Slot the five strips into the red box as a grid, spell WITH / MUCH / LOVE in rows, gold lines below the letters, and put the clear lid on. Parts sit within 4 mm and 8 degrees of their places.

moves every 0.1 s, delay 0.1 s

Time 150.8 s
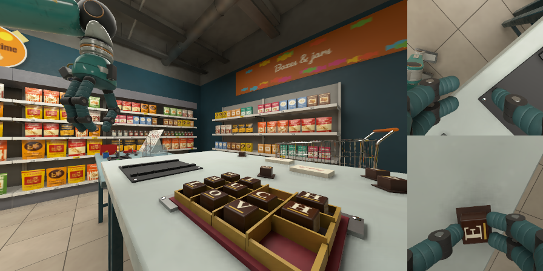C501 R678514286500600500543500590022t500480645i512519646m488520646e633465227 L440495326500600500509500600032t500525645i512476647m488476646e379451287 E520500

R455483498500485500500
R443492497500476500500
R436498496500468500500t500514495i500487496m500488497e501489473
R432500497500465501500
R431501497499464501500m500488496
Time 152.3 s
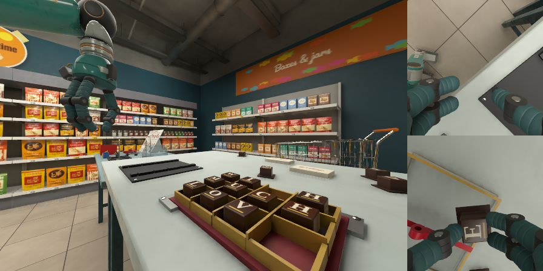C501 R579506282499600499404500527015t500484644i512515645m488516645e632460231 L440495326500600500509500600032t500525645i512476647m488476646e379451287 E520500

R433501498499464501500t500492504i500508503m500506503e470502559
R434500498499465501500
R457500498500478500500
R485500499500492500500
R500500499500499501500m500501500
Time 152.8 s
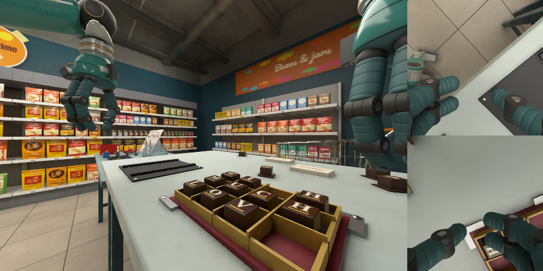C501 R546506281500600498405499467018t500482645i512517646m488517647e616462260 L440495326500600500509500600032t500525645i512476647m488476646e379451287 E520500

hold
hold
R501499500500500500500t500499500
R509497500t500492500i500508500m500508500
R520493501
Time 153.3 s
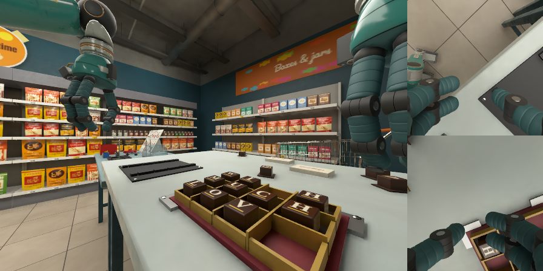C501 R546505280499600498406499466021t500481646i512518646m488518647e616462260 L440495326500600500509500600032t500525645i512476647m488476646e379451287 E520500

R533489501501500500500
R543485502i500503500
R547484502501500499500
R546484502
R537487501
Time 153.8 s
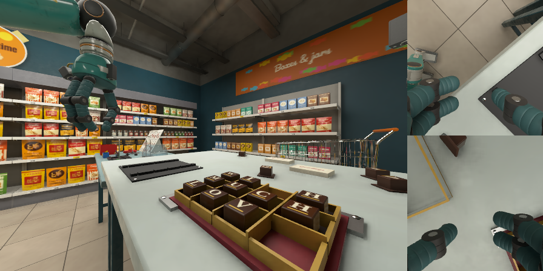C501 R564499281499600499406499466036t500473646i512526646m488526647e626460244 L440495326500600500509500600032t500525645i512476647m488476646e379451287 E520500

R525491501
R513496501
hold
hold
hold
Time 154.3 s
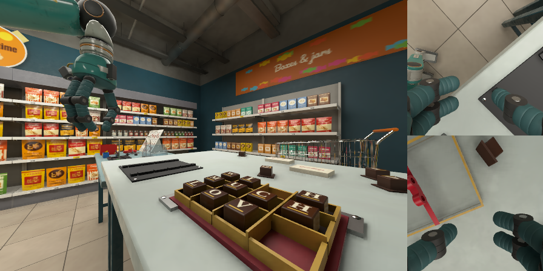C501 R576495282500600499406500466036t500473646i512526646m488526647e630459235 L440495326500600500509500600032t500525645i512476647m488476646e379451287 E520500

R499490500501500500500e499488496
R500478500e497481496
R500467499e494476498
R499462499e493476500
R500465500e493478500
